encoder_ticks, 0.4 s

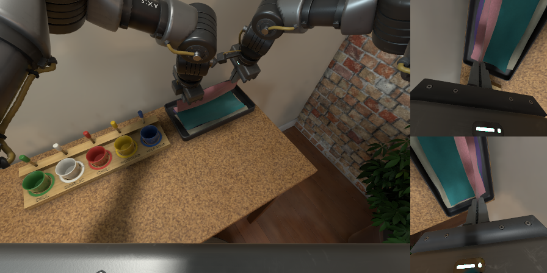R joints 102 12 -119 74 -49 6 37, 691 -103 966, 33 18 -93, 81 45 37, 2. L joints 108 -4 -124 86 -66 1 118, 597 67 965, 32 18 -93, -81 -45 -37, 2. Torso joints 757. Base. Head 0 56. Camera 121 0 1440, 56 0 -83, 0 -100 0
3209,2186,689,2891,1491,2111,2474,2,3277,2002,637,3031,1291,2061,3388,2,757,0,0,2048,2049,2686

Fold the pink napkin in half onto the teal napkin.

3198,2193,683,2910,1476,2112,2478,5,3255,2004,646,3043,1298,2059,3402,5,757,0,0,2048,2050,2685
